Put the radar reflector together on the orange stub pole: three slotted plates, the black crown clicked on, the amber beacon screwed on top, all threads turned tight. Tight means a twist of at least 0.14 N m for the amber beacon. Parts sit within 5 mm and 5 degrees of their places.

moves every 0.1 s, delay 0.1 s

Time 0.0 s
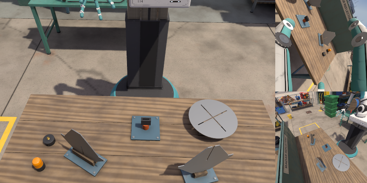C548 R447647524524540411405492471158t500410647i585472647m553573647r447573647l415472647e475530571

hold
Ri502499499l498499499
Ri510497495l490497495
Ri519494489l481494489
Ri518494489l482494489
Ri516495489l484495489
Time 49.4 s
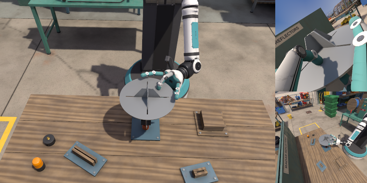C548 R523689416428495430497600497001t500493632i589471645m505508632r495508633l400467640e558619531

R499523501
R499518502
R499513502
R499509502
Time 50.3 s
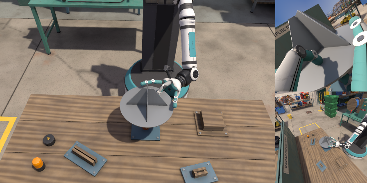C548 R522700416429495430497600496001t500493632i589471645m505508632r495507633l400467640e558633534

Rt500499500m500500501r500501500
Rm500501500
Rm500501500r500501500
Rt500500499m500502499r500501499
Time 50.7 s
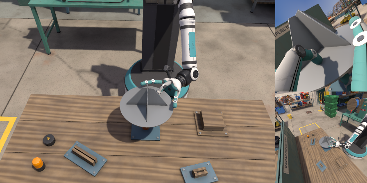C548 R522700416429495430497600496005t500490633i589471645m507508633r493508633l400467640e558633534

Rt500497499m501503499r499503499
Rt500493499i508497496m503505499r497505499l496499497
Rt500488499i513496492m505508500r496508500l493498495
Rt500490500i513496492r496507500
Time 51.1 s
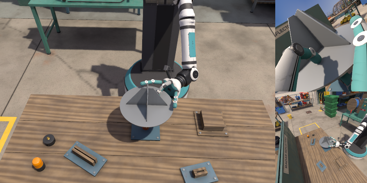C548 R522700416429495430497600497013t500486632i593470643m508511632r491511632l399467639e557633534

Rt500495501i513496491l493498494
Rr498502500l494498495
Rt500501500i507498495l494498494
Rt500501500i506498496
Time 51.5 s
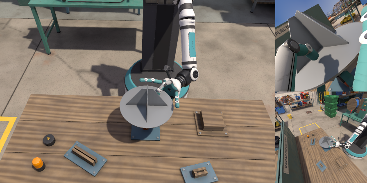C548 R522700416429495430497600496026t500478633i607465633m512517632r488517632l389464631e558633534

Ri505498496
Ri503499497l496499496
R501499503l496499496
R509499511
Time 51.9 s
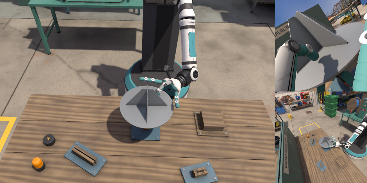C548 R523700417429495430497600496026t500479633i612463630m512517632r488517633l391465632e558633534

R519498520
R525497526
R528498530500501499500
R528496534504504497500
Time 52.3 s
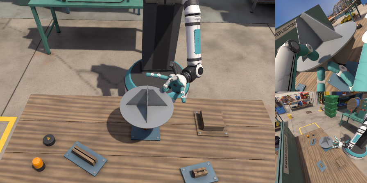C548 R531700425429495430497600496026t500479633i612463629m512517632r488517633l391465633e562625533

R526492537508508494500
R515483538511512490500
R502475539514515487500
R490469538515517485500
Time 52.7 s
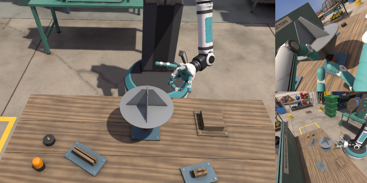C548 R540696441421511440508599509026t500479633i612463629m512517632r488517633l391465633e572608534

R482466535515518484500
R477464532514518483500
R474464530513518482500
R473464529512518481500
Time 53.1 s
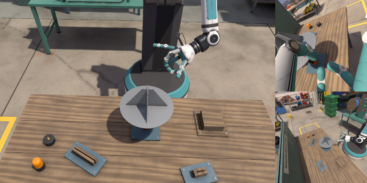C548 R531681458416544469538589525026t500479633i612463629m512517632r488517633l391465633e567573540

R472464529510518481500
R472464529509517480500
R474466528508516480500
R479471524506514483500
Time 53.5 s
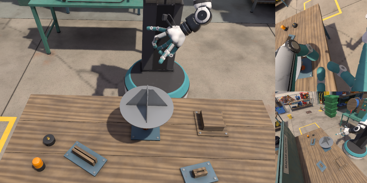C548 R522668469426567493564573524026t500479633i612463629m512517632r488517633l391465633e559558546

R485478519504511487500
R491488511502507492500
R496495504
hold
